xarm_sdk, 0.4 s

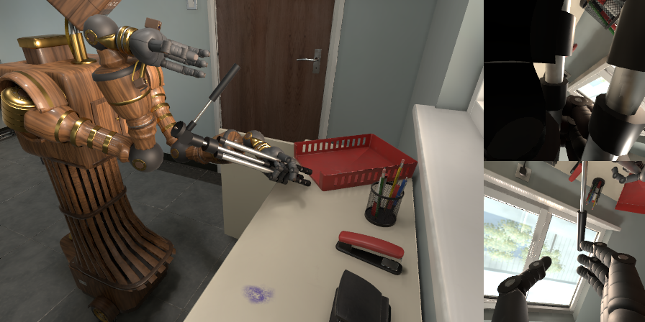R 603 -150 802, 97 14 -22, -22 89 -39, 40, tips 0 -30 145, 23 34 146, 0 28 147, -23 27 147. L 793 -12 464, 75 -65 -11, 42 35 84, 0, tips 0 11 142, 23 16 78, 0 15 78, -23 14 79. Camera 976 -703 911, -38 79 -48, 90 43 -1
right.set_servo_cartesian([602.8, -149.9, 802.2, -118.9, 63.5, -107.8])
right.set_gripper_position(272)
right.move_thumb(0.0, -29.6, 144.9)
right.move_index(23.0, 33.5, 146.5)
right.move_middle(0.0, 28.4, 146.6)
right.move_ring(-23.0, 26.6, 146.6)
left.set_servo_cartesian([792.9, -12.2, 464.0, 97.2, 32.5, 53.0])
left.set_gripper_position(0)
left.move_thumb(0.0, 11.3, 141.9)
left.move_index(23.0, 16.0, 77.6)
left.move_middle(0.0, 15.4, 78.4)
left.move_ring(-23.0, 14.3, 79.3)

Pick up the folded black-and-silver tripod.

right.set_servo_cartesian([550.3, -127.9, 847.0, -93.0, 68.1, -72.0])
right.set_gripper_position(257)
right.move_thumb(0.0, -29.8, 145.0)
right.move_index(23.0, 27.6, 146.4)
right.move_middle(0.0, 27.5, 146.6)
right.move_ring(-23.0, 26.9, 146.5)
left.set_servo_cartesian([762.5, 42.5, 472.4, 108.3, 33.3, 63.7])
left.move_thumb(0.0, -15.5, 131.7)
left.move_index(23.0, -11.0, 19.6)
left.move_middle(0.0, -11.8, 18.7)
left.move_ring(-23.0, -13.2, 18.5)
